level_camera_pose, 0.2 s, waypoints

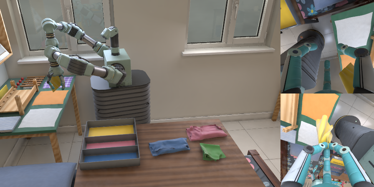R -652 580 1699, 0 100 0, 100 0 -3, 2, tips 0 -6 147, 3 6 147, -11 5 141. L -558 694 1434, 0 100 0, -94 0 -35, 60, tips 0 38 146, 33 -20 147, -33 -19 146. Base. Camera 973, -1 47 88, 100 2 0
R337645675500600500600500497002t500500500i500500500m500500500 L360674609500600500406500465060t500500500i500500500m500500500 B500500500

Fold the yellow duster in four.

R338644674500600500600500497020t500525483i472479473m517492490 L361673608500600500406500465060t500501500 B489504534
